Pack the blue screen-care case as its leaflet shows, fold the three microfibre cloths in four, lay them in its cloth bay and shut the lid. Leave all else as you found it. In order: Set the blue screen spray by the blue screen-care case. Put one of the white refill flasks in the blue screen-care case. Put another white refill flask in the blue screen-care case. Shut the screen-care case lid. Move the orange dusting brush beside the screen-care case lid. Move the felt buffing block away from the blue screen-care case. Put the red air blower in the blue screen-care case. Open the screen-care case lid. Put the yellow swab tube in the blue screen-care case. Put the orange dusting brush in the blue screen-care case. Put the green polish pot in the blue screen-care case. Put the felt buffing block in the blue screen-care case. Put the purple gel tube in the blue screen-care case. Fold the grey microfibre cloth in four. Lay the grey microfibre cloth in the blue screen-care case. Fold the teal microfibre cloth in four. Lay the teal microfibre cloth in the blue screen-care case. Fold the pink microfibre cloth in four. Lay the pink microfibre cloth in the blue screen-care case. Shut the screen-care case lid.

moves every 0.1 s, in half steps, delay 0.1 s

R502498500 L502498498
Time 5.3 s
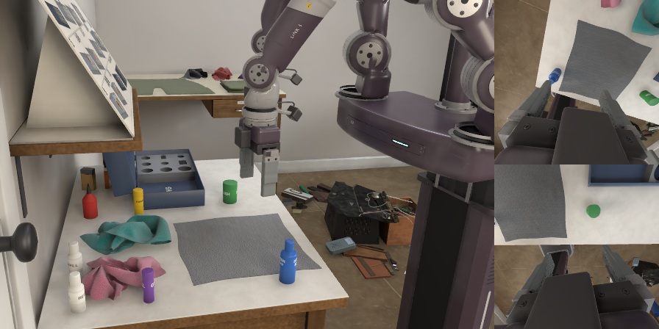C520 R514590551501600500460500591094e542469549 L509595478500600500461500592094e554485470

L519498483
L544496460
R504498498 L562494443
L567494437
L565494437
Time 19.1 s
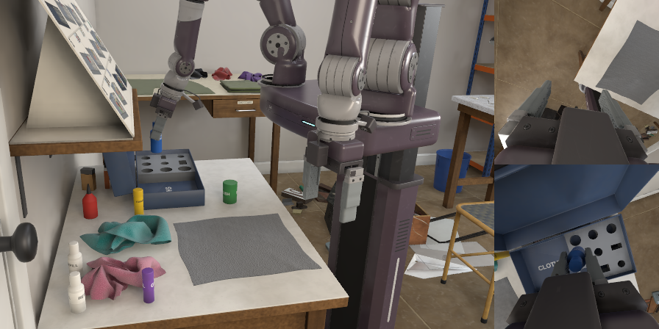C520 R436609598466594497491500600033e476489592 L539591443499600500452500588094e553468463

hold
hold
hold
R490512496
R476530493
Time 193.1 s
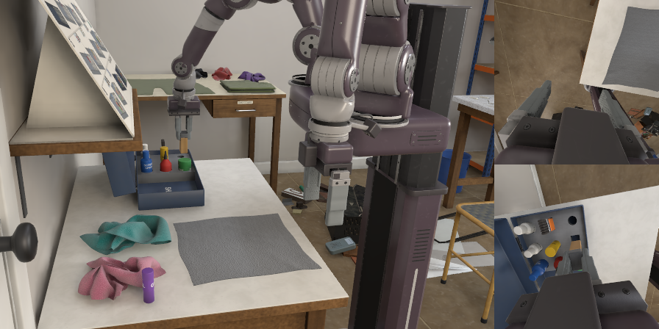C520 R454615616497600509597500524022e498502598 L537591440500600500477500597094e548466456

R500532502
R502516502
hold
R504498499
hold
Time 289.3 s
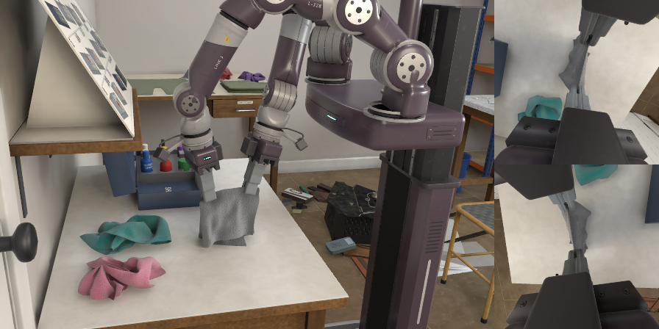C520 R505611508473595487458500591004e539500549 L484611498517598508542500409003e514500496

R497458526502482500500 L502456512500482500500
R492466531502480502500 L500464516500480500500
R487472535500478502500 L497472520500476502500
R483480540500474502500 L495478522500472502500
R478484544499472504500 L493484523499470504500
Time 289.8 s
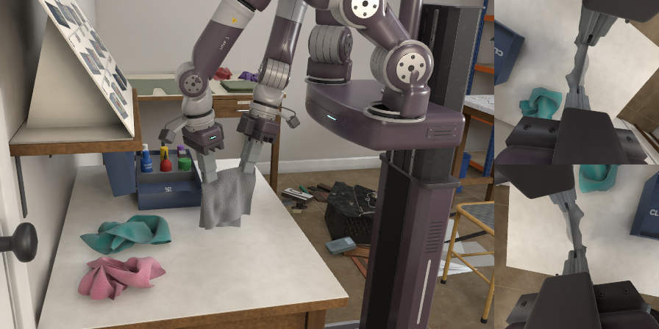C520 R503602515475595482442500581004e538489556 L484602502515598511558501419003e518492498

R474490547501470506500 L490488527499470504500
R471492549501470506500 L490492529499470504500
R469494548501470504500 L488494533499470504500
R469496548501470504500 L488496533501470504500
R467496548501470504500 L488496533501470504500
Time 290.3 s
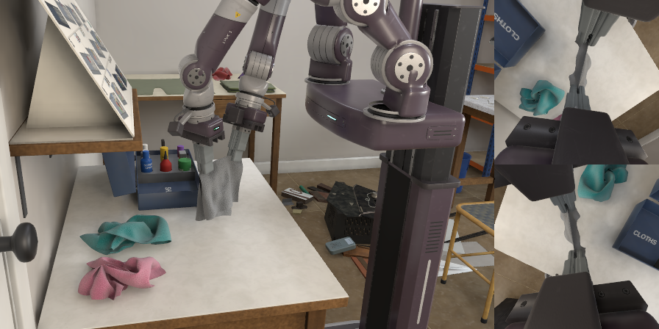C520 R496600527478594476422498562004e531483562 L481599509508599514578502438003e520489501

R467494548501472504500 L490494533501470504500
R467494548501472506500 L491494535501470504500
R468496546501470506500 L491496535501470504500
R468496546503470504500 L489496535501470504500
R466496544503472504500 L489496535501470504500
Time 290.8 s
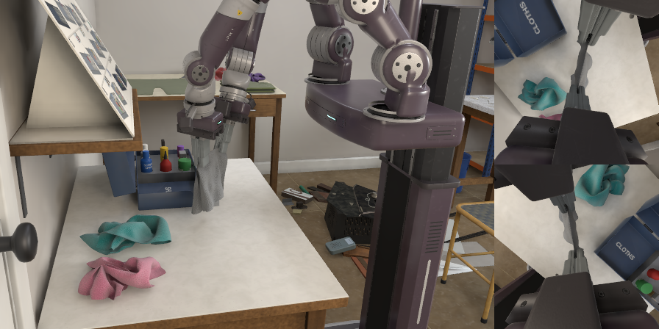C520 R487599540482594471408494538004e520480569 L477599518501599516592506461003e521488505

R464496544503474506500 L487496535501472506500
R466498544503476506500 L485496538501476506500
R466498546503480506500 L483496540501480506500
R464498544503484506500 L478498542501482506500
R464498544505484507500 L476498541501484508500
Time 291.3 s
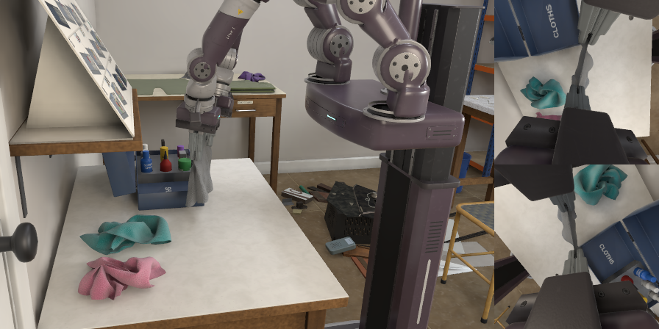C520 R477598551484594469402489517004e511479577 L473598528492598516598511483003e521488511

R462500543505486509500 L476500541501484508500
R462500543505486509500 L476500541501484508500
R464500544505486509500 L474500541503486508500
R464500542507486509500 L477500539503486508500
R464500542507486507500 L477500539501484508500
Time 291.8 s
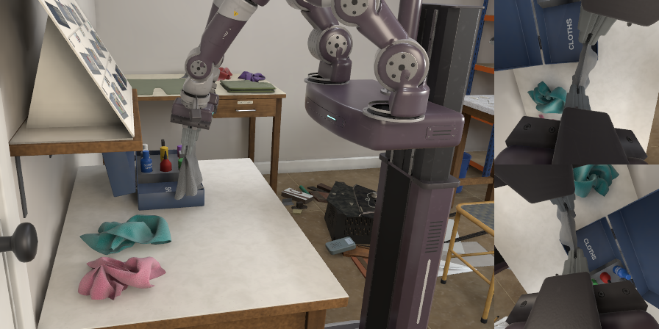C520 R467599563482594470402482503004e506481584 L466599539483597516598517497003e520491518

R462498541505486507500 L476498541501484508500
R462498541505486509500 L476498541503484508500
R462500539507486509500 L476500541503486508500
R464500540507486509500 L476500541503486508500
R463500537507486509500 L475500539503484508500
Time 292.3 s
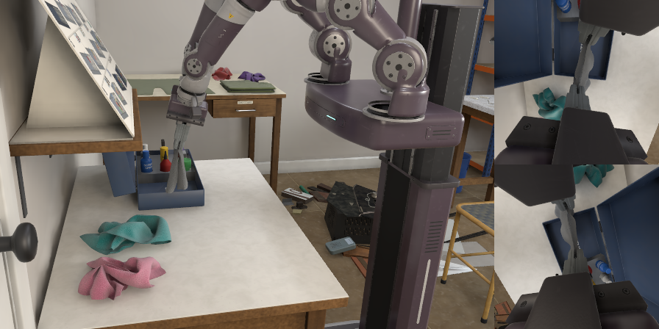C520 R456599574480594472404476489004e501483591 L459599550475596514596524511003e520494525

R463502533507486509500 L473502535503484508500
R462504525505490509500 L474504527503488508500
R466506516503492508500 L474506517501492506500
R471508508 L475508507501496504500
R473508503501500504500 L476510501499498504500
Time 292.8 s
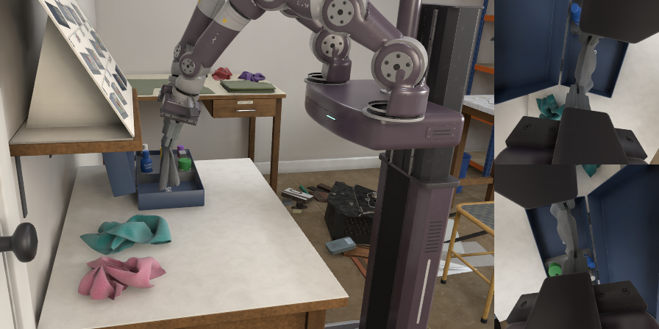C520 R446601581476593473407470478004e498487596 L451601558468594512593529521003e518500530

R474510497501500504500 L474510497499500506500
R474512495499500504500 L474512495
R473512492499500504500 L475512493499498504500
R473512492499500504500 L473514490499498504500
R473512492499500504500 L473514490499500504500
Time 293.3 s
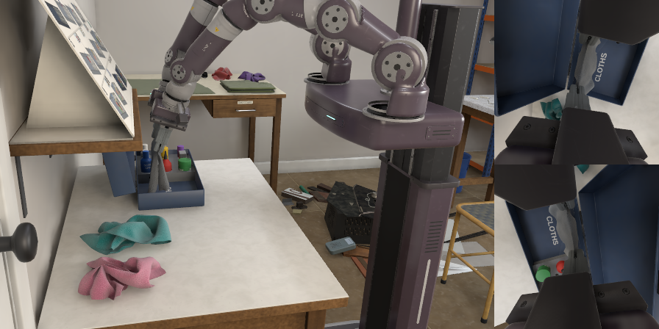C520 R438605580474593473408468478004e494493596 L444604557465593512592532522003e515506530

R475512493499500504500 L475512491
R487506494 L487506494
R496500497
L504498499500500502500
R504498501500500502500
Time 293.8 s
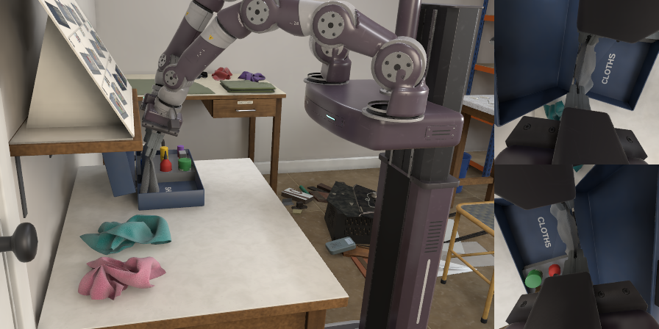C520 R434607579473592473408466478004e491497595 L439607556463592512592534521003e512511529

hold
hold
hold
hold
R504496499 L503496496
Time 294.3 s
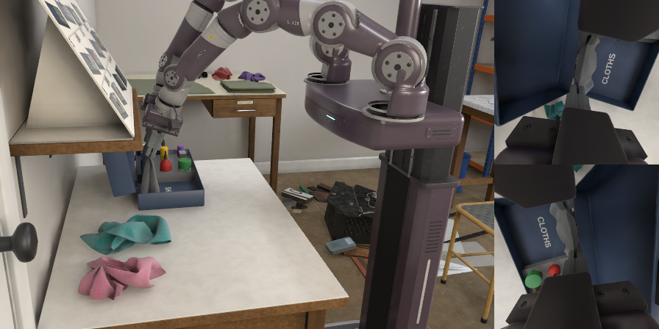C520 R434607579472592473409466479004e491497595 L439607556463592512592534521003e512511529

L505496495
hold
R502498498 L503498496
hold
hold
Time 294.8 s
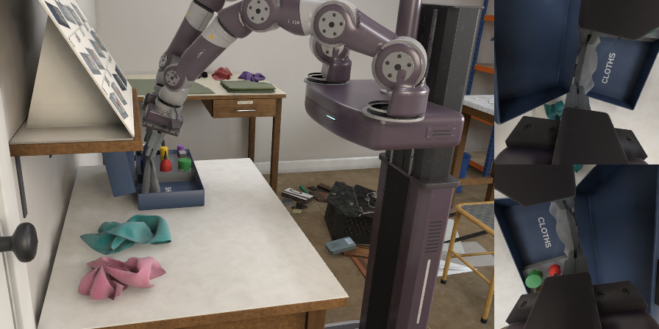C520 R434607579472592473409466479004e491497595 L440607556463592512592534521003e512511529

hold
hold
hold
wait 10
R498508498 L499506496
R492516497502500498500 L493516495500498498500
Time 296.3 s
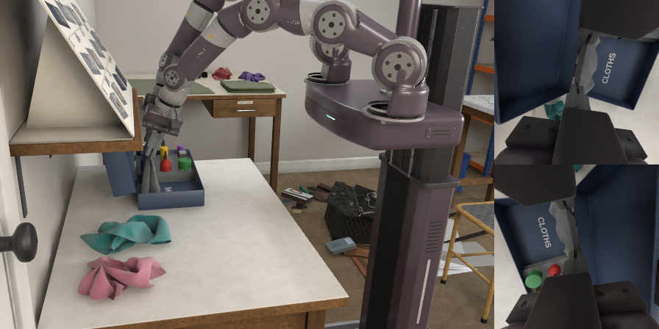C520 R434607579472592473409466479004e491497595 L440607556463592512592534521003e512511529

R490520497 L491522495
R494520497500500498500 L495522495500500498500
R506518501501500496500 L506518499502500498500
R518516502503500496500 L518516502503500496500
R526516505503500496500 L526516503501500496500
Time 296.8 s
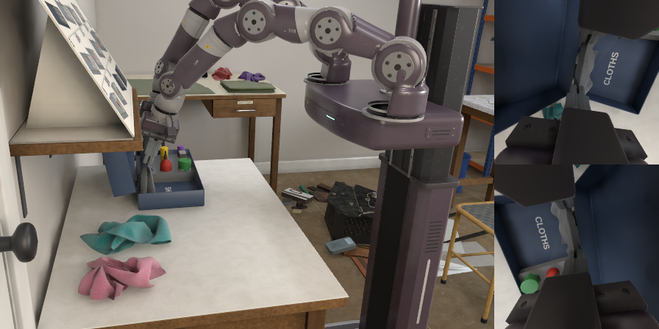C520 R432613579475593473408468478004e489502594 L438612555465593512592532522003e510517529

R527518506503500496500 L528518504501500494500
R529518506501500496500 L528516504
R527518506501500494500 L528516504501500494500
R527518506503500494500 L528518504501500494500
R530520504503500492500 L528522504501500492500
